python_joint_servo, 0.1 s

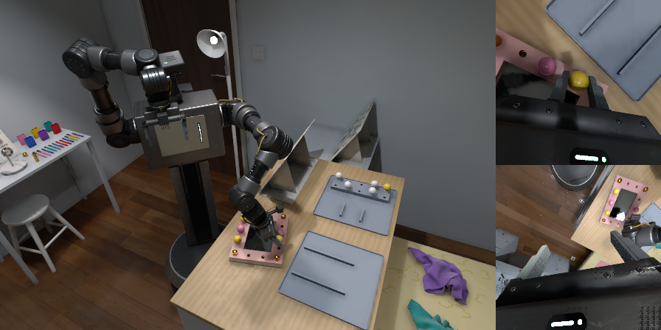R joints 163 4 -120 98 -53 69 -173, 384 -51 552, 0 0 -100, 0 100 0, 110. L joints 99 12 -134 93 -74 -4 68, 544 290 84, 10 47 -88, 98 -21 0, 33. Torso joints 726. Base. Camera 1365 -7 1100, -79 18 -59, 27 96 -6
right.servo_j([2.847, 0.076, -2.097, 1.711, -0.928, 1.203, -3.015])
right.gripper.move(0.110)
left.servo_j([1.729, 0.208, -2.344, 1.629, -1.289, -0.078, 1.179])
left.gripper.move(0.033)
torso.move(0.726)
base.move(0.000, 0.000, 0.000)

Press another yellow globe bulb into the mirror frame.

right.servo_j([2.848, 0.078, -2.096, 1.713, -0.928, 1.203, -3.014])
left.servo_j([1.705, 0.204, -2.349, 1.613, -1.278, -0.096, 1.178])
left.gripper.move(0.023)
